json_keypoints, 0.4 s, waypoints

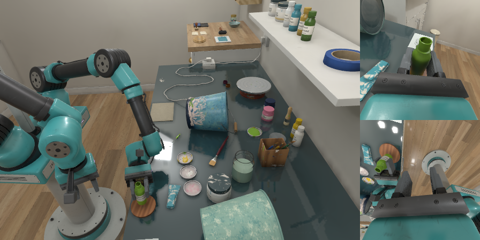R 463 -401 958, 0 0 -100, -86 -50 0, 43. L 585 -325 833, 27 -96 -6, -96 -27 2, 34. Camera 799 -784 1490, -10 80 -60, 99 8 -6
{"right": {"points": [463.0, -401.0, 1077.9, 490.3, -385.5, 957.9, 436.1, -417.1, 957.9]}, "left": {"points": [552.6, -209.7, 840.5, 558.8, -332.3, 833.9, 610.9, -317.7, 833.0]}}

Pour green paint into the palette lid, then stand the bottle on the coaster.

{"right": {"points": [463.0, -401.0, 1077.9, 490.3, -385.5, 958.0, 436.1, -417.0, 957.9]}, "left": {"points": [553.1, -209.8, 841.2, 561.2, -331.9, 834.4, 609.1, -318.6, 833.7]}}
